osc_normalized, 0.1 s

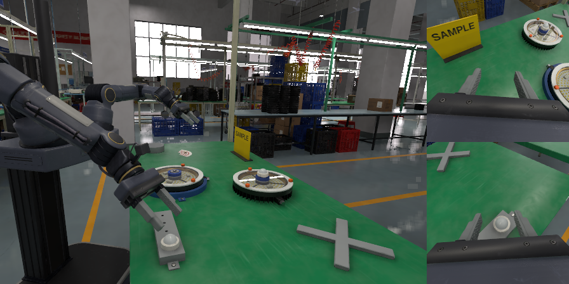R 636 -428 88, 76 -21 -62, -26 -97 0, 61. L 517 289 205, 80 -12 -59, -15 -99 0, 63. Base. Camera 818 -912 385, -16 96 -22, 99 17 3

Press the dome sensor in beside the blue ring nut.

[0.000, 0.000, 0.000, 0.000, 0.000, 0.000, -0.11, 0.004, 0.000, 0.002, 0.000, 0.000, 0.000, -0.15, 0.000, 0.000, 0.000]
